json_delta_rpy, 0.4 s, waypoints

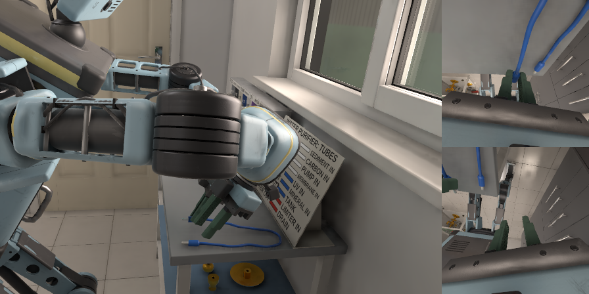R 404 -212 117, -54 3 -84, 30 -93 -22, 28. L 412 -61 46, -51 -8 -86, -9 -99 15, 13. Base. Camera 272 -827 524, 22 91 -35, 97 -21 8

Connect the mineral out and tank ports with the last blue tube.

{"right": {"position": {"x": -0.8, "y": 79.2, "z": -45.5}, "rotation": {"roll": -10.0, "pitch": -3.8, "yaw": -13.0}}, "left": {"position": {"x": 18.0, "y": 55.1, "z": 20.5}, "rotation": {"roll": -25.3, "pitch": 2.4, "yaw": -9.6}, "grip": 0.00}, "base": {"forward": 0.0, "left": 0.1, "turn_left": 0.0}}
